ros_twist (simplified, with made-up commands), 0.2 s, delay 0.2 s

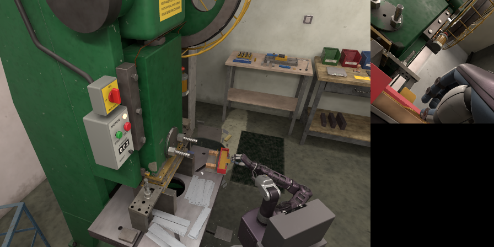R 506 -118 792, 65 68 -32, 25 20 95, 5, tips 12 30 104, 20 48 106, 5 48 104, -8 36 47, -19 35 42. Base. Camera -434 581 1866, 76 -30 -57, -37 -93 0

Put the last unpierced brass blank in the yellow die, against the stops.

twist: {linear: {x: 0.046, y: -0.041, z: 0.075}, angular: {x: 0.20, y: 0.21, z: -0.30}}
gripper: {position: 0.008}
thumb: {thumb_x: 0.000, thumb_y: -0.006, thumb_z: 0.001}
index: {index_x: 0.000, index_y: 0.000, index_z: 0.000}
middle: {middle_x: 0.004, middle_y: 0.004, middle_z: 0.005}
ring: {ring_x: 0.000, ring_y: -0.003, ring_z: 0.017}
little: {little_x: 0.000, little_y: -0.001, little_z: 0.011}
cmd_vel: {linear: {x: 0.000, y: 0.000}, angular: {z: 0.00}}
